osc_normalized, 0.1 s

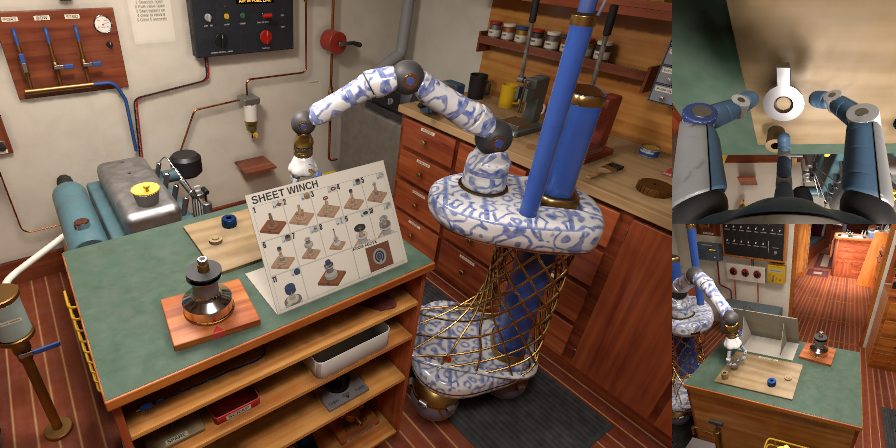R 638 165 74, 1 0 -100, 97 25 1, 65, tips 0 -41 146, 35 20 147, -35 20 147. Base. Camera 301 1442 793, 15 -84 -53, -98 -19 3

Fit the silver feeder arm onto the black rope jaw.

[-0.002, 0.004, -0.049, 0.000, 0.000, 0.000, 0.09, 0.000, 0.000, 0.000, 0.000, 0.000, 0.000, 0.000, 0.000, 0.000, 0.000, 0.000, 0.000]
